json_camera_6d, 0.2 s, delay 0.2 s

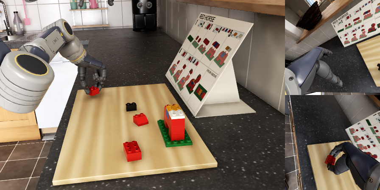R -175 -22 924, 3 93 37, 63 -31 71, 26, tips 15 26 124, 23 67 125, 6 67 125, -10 40 64, -21 39 58. L -176 -352 1010, 3 93 36, -92 17 -35, 96, tips 15 12 123, 21 -106 124, 4 -106 125, -13 -107 122, -28 -104 102. Base. Camera 1253, -3 -93 -36
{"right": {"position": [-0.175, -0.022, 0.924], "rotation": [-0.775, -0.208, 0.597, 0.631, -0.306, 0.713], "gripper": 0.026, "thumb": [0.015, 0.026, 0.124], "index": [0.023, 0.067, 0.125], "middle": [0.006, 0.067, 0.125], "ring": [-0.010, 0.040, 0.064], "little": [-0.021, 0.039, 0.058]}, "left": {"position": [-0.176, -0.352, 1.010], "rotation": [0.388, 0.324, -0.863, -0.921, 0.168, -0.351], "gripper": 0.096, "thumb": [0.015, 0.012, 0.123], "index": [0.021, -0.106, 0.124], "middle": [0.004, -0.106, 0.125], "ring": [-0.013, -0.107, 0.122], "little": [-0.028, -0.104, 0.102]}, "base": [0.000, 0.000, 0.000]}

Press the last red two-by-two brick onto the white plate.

{"right": {"position": [-0.121, -0.023, 0.854], "rotation": [-0.662, -0.253, 0.705, 0.749, -0.268, 0.606], "gripper": 0.010, "thumb": [0.019, 0.058, 0.111], "index": [0.021, 0.050, 0.120], "middle": [0.005, 0.051, 0.119], "ring": [-0.010, 0.040, 0.060], "little": [-0.021, 0.039, 0.055]}, "left": {"position": [-0.176, -0.352, 1.010], "rotation": [0.388, 0.325, -0.862, -0.921, 0.167, -0.351], "gripper": 0.096, "thumb": [0.015, 0.012, 0.123], "index": [0.021, -0.106, 0.124], "middle": [0.004, -0.106, 0.125], "ring": [-0.013, -0.107, 0.122], "little": [-0.028, -0.104, 0.102]}, "base": [0.000, 0.000, 0.000]}
